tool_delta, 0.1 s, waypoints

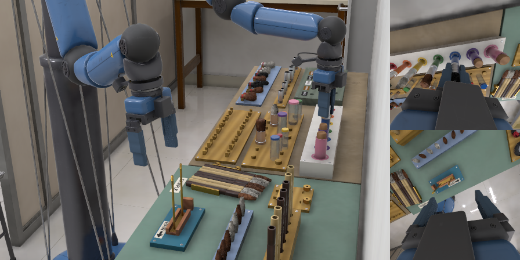R -92 505 1086, 10 99 -7, -56 0 -83, 94. L 346 586 1492, 0 100 0, -59 0 -81, 20. Base. Camera 704, -1 39 92, 100 2 0

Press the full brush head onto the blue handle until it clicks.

R499500500500501500500 L499500503500500502480 B500500500
